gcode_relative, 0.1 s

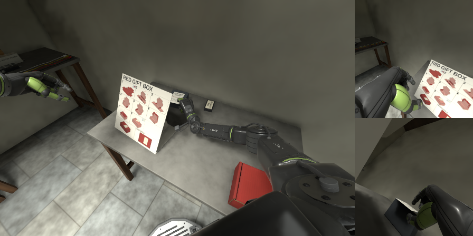R 693 -283 82, 86 -1 -51, 51 0 86, 14, tips 15 26 124, 16 68 125, 6 44 74, -10 40 66, -21 39 60. L 602 180 347, 2 -64 -77, -100 -3 0, 26, tips 15 -18 125, 15 -75 125, 7 -44 74, -10 -40 66, -21 -39 60. Base. Camera 100 -30 624, 64 -26 -72, -38 -93 0

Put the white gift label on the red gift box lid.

T1 G91 G1 X3.1 Y-0.1 Z-0.4 A0.0 B0.0 C0.0 S11.1
T1 M100 (ring) 0.0 0.0 1.1
T2 G91 G1 X-0.4 Y0.1 Z0.2 A0.0 B0.0 C0.0 S26.5
